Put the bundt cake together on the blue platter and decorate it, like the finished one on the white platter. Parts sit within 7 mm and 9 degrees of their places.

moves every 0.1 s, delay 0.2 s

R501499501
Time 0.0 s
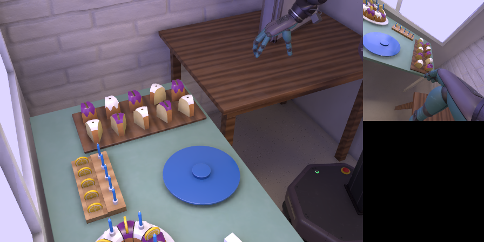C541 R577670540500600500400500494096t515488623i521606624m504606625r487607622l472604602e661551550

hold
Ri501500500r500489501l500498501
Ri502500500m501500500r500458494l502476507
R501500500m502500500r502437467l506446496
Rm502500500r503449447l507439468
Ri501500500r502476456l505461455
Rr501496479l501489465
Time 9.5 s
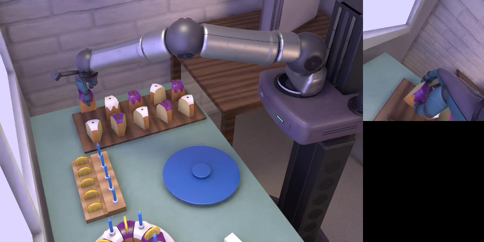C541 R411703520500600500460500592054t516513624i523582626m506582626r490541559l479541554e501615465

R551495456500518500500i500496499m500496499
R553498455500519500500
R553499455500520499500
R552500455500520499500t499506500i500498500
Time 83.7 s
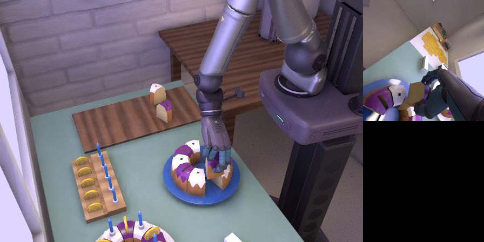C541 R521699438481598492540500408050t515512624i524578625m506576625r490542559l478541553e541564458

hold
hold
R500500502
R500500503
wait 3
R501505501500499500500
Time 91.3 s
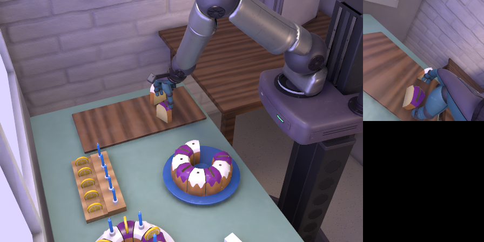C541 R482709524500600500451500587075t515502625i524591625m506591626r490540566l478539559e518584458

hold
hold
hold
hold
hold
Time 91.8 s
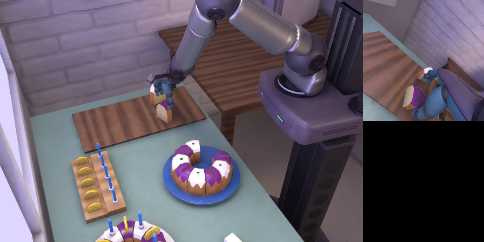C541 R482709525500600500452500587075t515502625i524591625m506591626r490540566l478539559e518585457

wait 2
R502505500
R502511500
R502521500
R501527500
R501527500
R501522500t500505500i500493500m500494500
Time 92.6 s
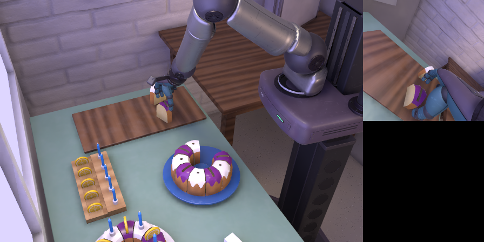C541 R482712524500600500452500587075t515502625i524591625m506591626r490540566l478539559e516587457

R501513501t500511500i500487500m500488500
Ri500487500m500488500
Rt500510500i500493500m500489500
Rt501500500i500499500m500500499
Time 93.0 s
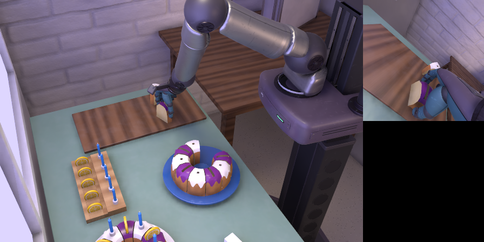C541 R482720524500600500452500587064t515506625i524585625m506586626r490540566l478539559e512594458

R501501500t501505500i500498500m500499499r500500498l501501498
Rr500500497
Rt500506500m500498500l501500497
Ri499496500m500497500r500500497l500500498
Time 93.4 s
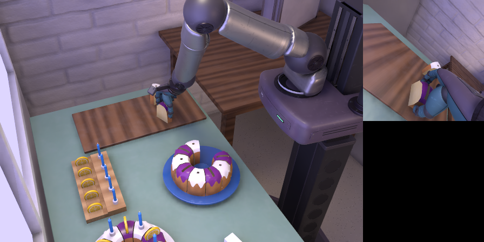C541 R482721524500600500452500587058t515509625i524581625m506582625r490540565l479539558e511594458

R501495500r500500497l500500498
R501487501l500500498
R503476497500503500500
R507466492500509500500t500506500m500497500r500501498l500501498
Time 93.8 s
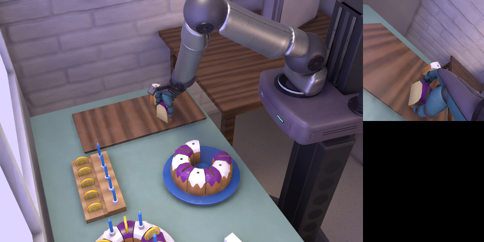C541 R482720524500600500452500587056t515509625i523580626m506581625r490540561l479540556e511594458

R514462480500514500500
R524464465500517500500
R531470453500518500500
R536476446500517500500t500506499i500496499m500497499r499501500
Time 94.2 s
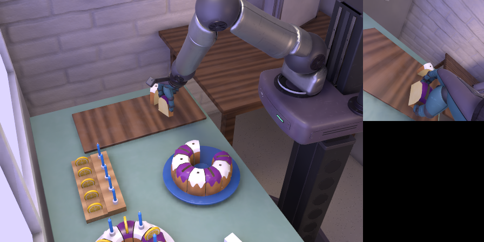C541 R485710521500600500461500592055t515510625i523580626m506580626r490541559l479540554e518588450

R538481444500517500500e567512428
R539484443500517500500e572514437
R539485443500517500500e575514447
R539486443500516500500
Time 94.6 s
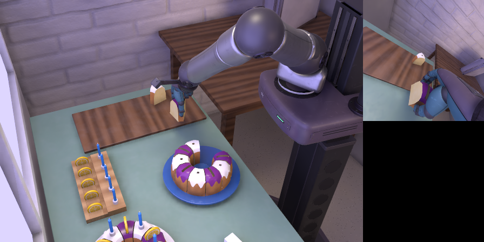C541 R496702502500600500481500598054t515510624i524579625m506579625r490542559l478541553e538590424

R538489443500516500500
R538494445500518499500
R532501454500519499500
R523508468500518499500
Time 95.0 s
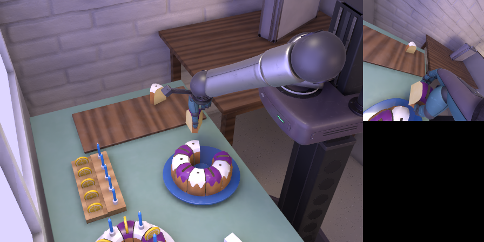C541 R509697483499600500500500600053t515511624i524579625m506579625r490542559l478541553e564594408

R513511483499514499500t501506500i500496500m500497500
R505508493
R502504498
R501501500500501500500
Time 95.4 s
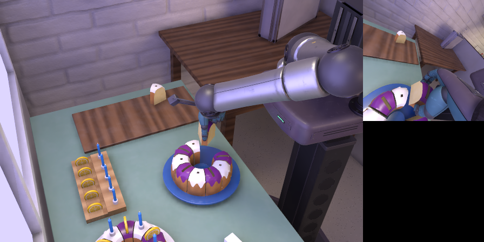C541 R517699472500600500519500598052t515511624i524578625m506579625r490542559l478541553e576599403

R501500501
hold
hold
hold
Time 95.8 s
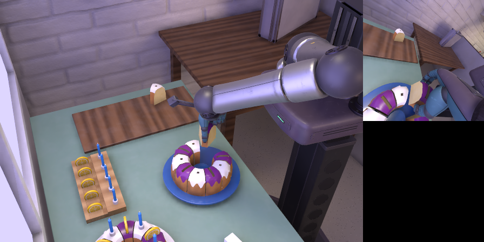C541 R517700471500600500521500598052t515511624i524578625m506578626r490542559l478541553e576600403

hold
R500499502
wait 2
R500505502500500499500
R500513502501500498500
R500527502
R500537501
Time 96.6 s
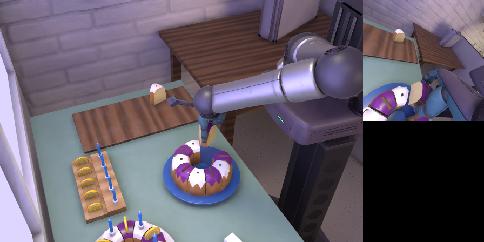C541 R517700472500600500521500598052t515512624i524578625m506578626r490542559l478541553e575600403

R500540500
R500536499
R501527499
R501519499t500505500i500498500
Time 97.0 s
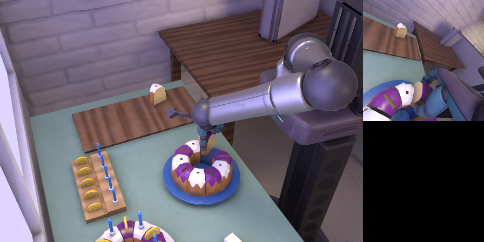C541 R517711472502600502521498598051t515512624i524578625m506578626r490542559l478541553e570607401

R501511500t500502500i500499500m500499500
R500505500t500499500i500501500m500501500
Rt500497500i500503500m500503500
Rt500495500i500505500m500505500
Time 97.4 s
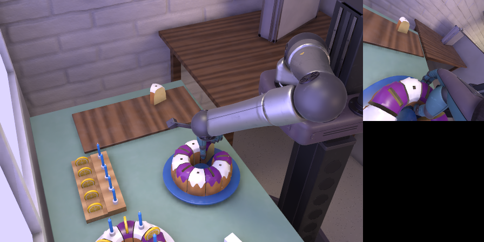C541 R517719471502600501521498598052t515511624i524578625m506578626r490542559l478541553e567612400

Rt500493500i500509500m500509500r500500502l500499502
Rt500497500i500507500m500507500r500501503l500499504
Ri500504500r500501504
Rr500500502l501499504
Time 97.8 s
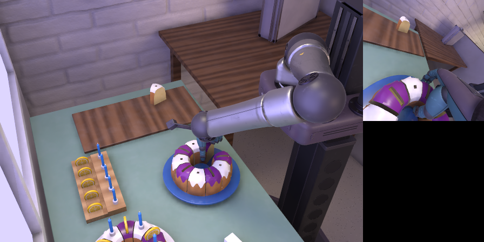C541 R517720471502600501521498598062t515507624i524584625m506584626r490542560l478540554e566612400

R501496502t500497500i500504500m500504500r500500502
R501488502
R501474501r500499501
R501458501r500499501
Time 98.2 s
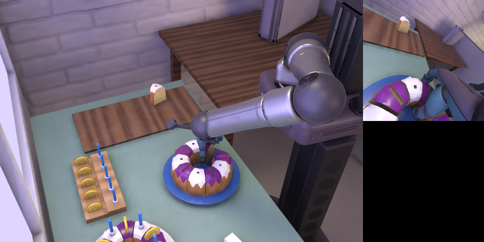C541 R517719471502600501521498598069t515505624i524588625m506589626r490542563l479539559e566612400

R496451510500503500500e512473507
R488456525500506500500r500499501
R479470542500508500500
R472485553500507500500r500499501
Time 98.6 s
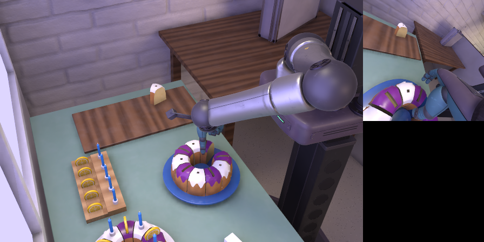C541 R516708471502600501521499598074t515502624i524591625m506592626r490541565l479539559e571604402

R469496559500506501500
R468503560500506501500
R469506561500506501500
R469508560500506501500
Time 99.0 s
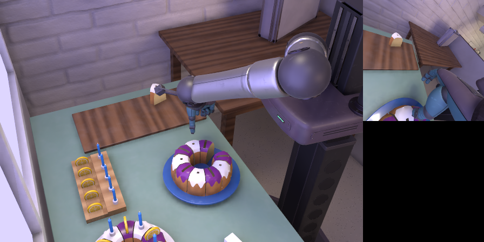C541 R508700486502600501529499596074t515502624i524591625m506592626r490540566l479539559e556602407

R469508560500506501500
R469508560500506501500
R469508560500506501500
R469508560500506501500e452521545
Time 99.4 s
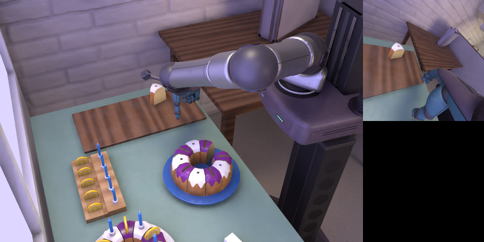C541 R497703506501600500536499593074t515502624i524591625m506592626r490540566l479539559e533606418

R469508560500506501500
R469507560500507501500
R470507559500507501500
R471507558500506501500
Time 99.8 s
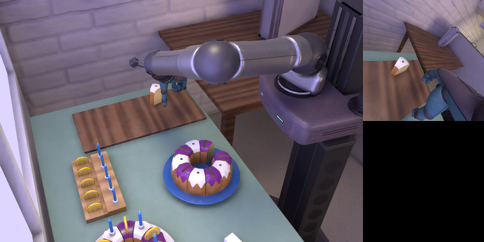C541 R486706526501600500543500590074t515502624i524591625m506592626r490540566l479539559e516612433

R475507550500505501500
R481505538500504501500
R489503524
R494501512
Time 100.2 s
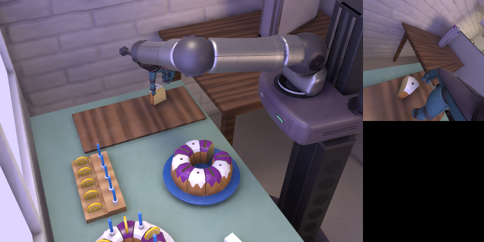C541 R475708546500600500550500587074t515502624i524591625m506592626r490540566l479539559e504619451

hold
hold
hold
R501499500
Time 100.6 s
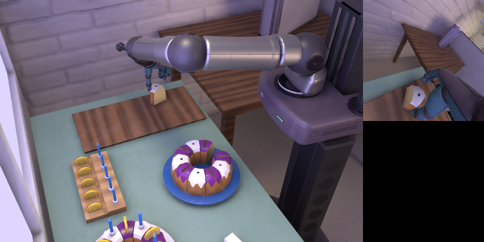C541 R472709552500600500552500586074t515502624i524591625m506592626r490540566l479539559e502621457

hold
hold
hold
hold
R502499499
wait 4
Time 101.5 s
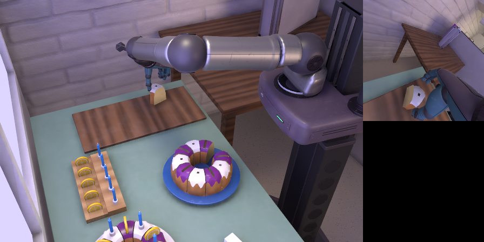C541 R472709552500600500551500586074t515502624i524591625m506592626r490540566l479539559e502621457

R501505500
R501511500
R501521500500501500500
R501527500
R501527500
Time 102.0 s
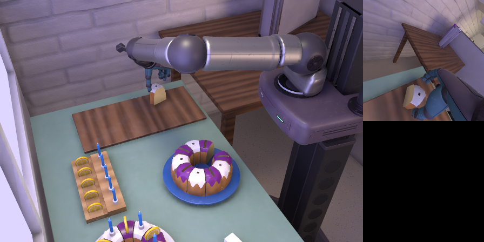C541 R472711551500600500551500586074t515502624i524591625m506592626r490540566l479539559e502622457

R501521500t500506500i500494500m500494500
R501512500t500512500i500488500m500488500
R502506500t500512500i500488500m500488500
Rt500511500i500489500m500489500
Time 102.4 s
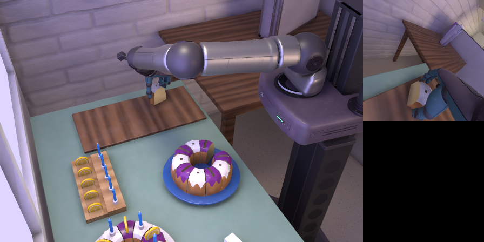C541 R472719551500600500552500585072t515503624i524590625m506591626r490540566l479539559e500627458

R501501500t500502500i499500500m500500499
Rt501504500i499500500m500500499r500500497l500501498
Rt501505500l501500497
Rt501506500i500497500m500497500r500500497l501500497
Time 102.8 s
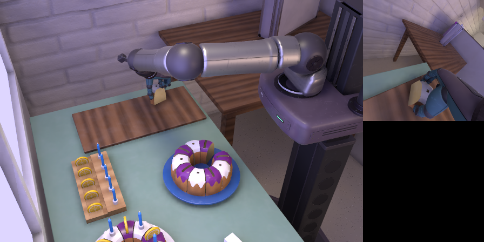C541 R472721552500600500552500585057t515510625i524581626m507581626r490540566l479539559e500628459

Ri500496500r500500497l501500498
R501496500t500505500l500501498e501502496
R501488500r500501498e501496497
R504476495500501500500t500506500i500496500m500497500r500501498l500501498e504489490
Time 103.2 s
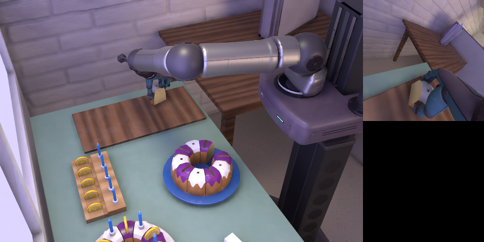C541 R472721551500600500552500585056t515511625i524582625m507582625r490540562l479539556e500628459

R510463487500503500500e509476482
R518460473500504500500
R527465459500505500500
R533475449500505500500
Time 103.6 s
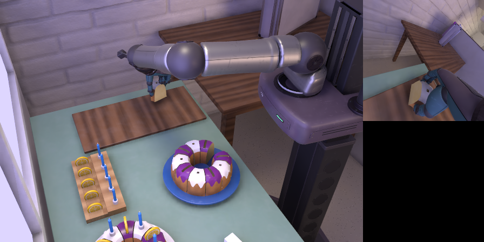C541 R473715550500600500553500585055t515511625i524581626m507581626r490541560l479540554e502625456

R536484443500505500500t500506499m500496499r500501499
R537488442500505499500
R538490442500505499500
R538491442500505499500e541487452
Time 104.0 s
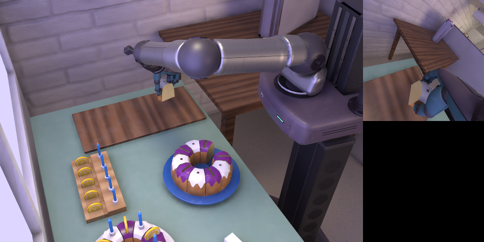C541 R483705534499600500558500582054t515512625i524581626m507581626r490541559l479540554e510615441

R538491443500505500500e544488455
R537491443500505500500e547488458
R537491443499505500500e550486462
R537491443499505499500
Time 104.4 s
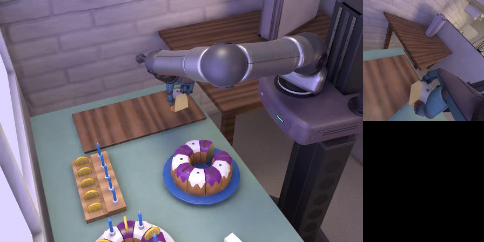C541 R495702515500600501562500578053t515513624i524580626m507580625r490542559l479540553e524610425

R538491443499505499500t500506500i500496500
R538491443500505499500
R538492443500505500500
R537495443499504500500
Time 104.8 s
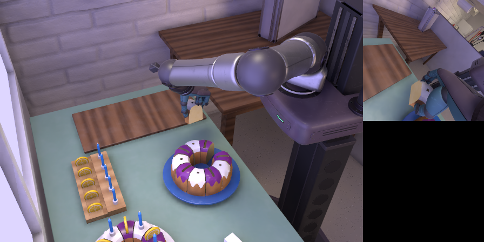C541 R508699495500600500567500574052t515513624i524580626m507580625r490542559l479540553e542605412

R536499445499505500500
R530504453499505499500e545497489
R522509467500505499500
R512510482500504499500
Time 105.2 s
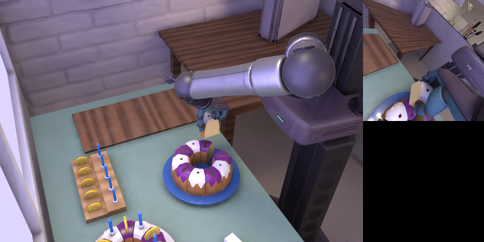C541 R521697475499600500571500571052t515513624i524579626m507580625r490542559l479540553e563601405

R505507492
R502503498499501500500
hold
hold
